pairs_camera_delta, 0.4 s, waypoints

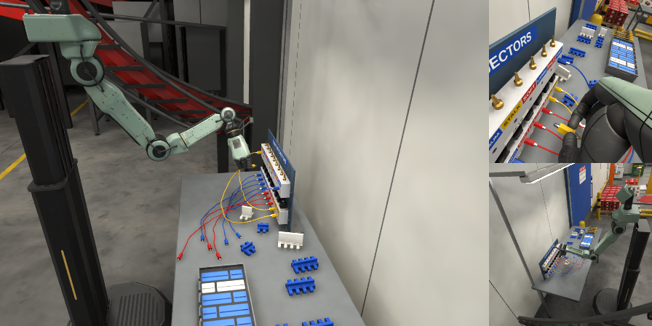R 27 22 1527, 31 74 60, 12 60 -79, 0, tips 22 41 129, 25 67 131, 8 54 76, -14 52 67. Base. Camera 885, 1 -90 -43

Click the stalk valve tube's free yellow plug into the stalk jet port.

position x=+44 y=+11 z=+24 rotation rx=-1.0 ry=-2.9 rz=+1.4 thumb thumb_x=+1 thumb_y=+12 thumb_z=-6 index index_x=+2 index_y=-11 index_z=-6 middle middle_x=+0 middle_y=+0 middle_z=+0 ring ring_x=+0 ring_y=-1 ring_z=+1 | base forward=+0 left=+0 turn_left=+0.0
